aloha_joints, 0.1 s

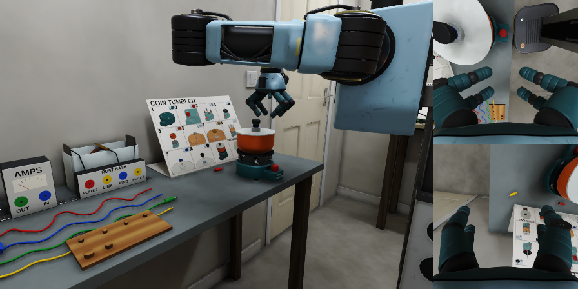R joints 108 63 -92 102 -79 102 130, 459 -297 273, 0 0 -100, 0 100 0, 112, tips 19 -66 131, 19 66 131, -19 66 131, -19 -66 131. L joints 95 24 -83 122 -81 95 -90, 317 16 217, 0 -1 -100, -99 14 0, 36, tips 19 26 111, 19 -26 111, -19 -26 111, -19 26 111. Torso joints 688. Base. Camera -31 717 321, 60 -77 -23, -79 -62 -1
[1.664, 0.419, -1.443, 2.123, -1.415, 1.659, -1.564, 0.33, 0.019, 0.026, 0.111, 0.019, -0.026, 0.111, -0.019, -0.026, 0.111, -0.019, 0.026, 0.111, 1.894, 1.096, -1.602, 1.782, -1.370, 1.789, 2.277, 1.00, 0.019, -0.066, 0.131, 0.019, 0.066, 0.131, -0.019, 0.066, 0.131, -0.019, -0.066, 0.131, 0.688, 0.000, 0.000, 0.000]

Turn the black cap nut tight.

done
